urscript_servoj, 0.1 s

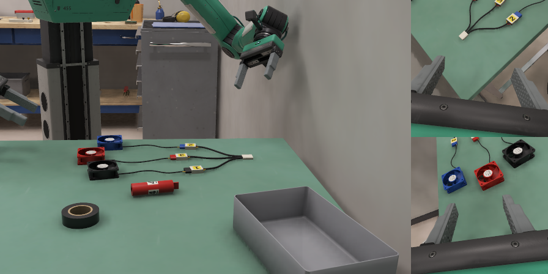R joints -20 33 12 120 -94 66 -49, 429 -283 105, 43 75 -50, 81 -56 -16, 63. L joints 6 45 -8 115 74 -65 116, 541 271 153, 43 -63 -65, -90 -22 -38, 93. Torso joints 762. Base. Camera 1553 -551 394, -79 53 -30, 55 83 2
servoj([-0.3516, 0.5837, 0.2112, 2.0919, -1.6449, 1.1438, -0.8603]) # right
rq_move(109) # right
servoj([0.0990, 0.7883, -0.1358, 2.0077, 1.2980, -1.1348, 2.0263]) # left
rq_move(39) # left
set_torso([0.762])
set_base([0.000, 0.000, 0.0000])

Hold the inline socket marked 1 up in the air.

servoj([-0.3075, 0.5890, 0.1728, 2.0812, -1.7105, 1.1161, -0.8998]) # right
rq_move(145) # right
servoj([0.2249, 0.7197, -0.2540, 1.9328, 1.3110, -1.2010, 2.0160]) # left
rq_move(49) # left
set_base([0.000, 0.000, 0.0001])
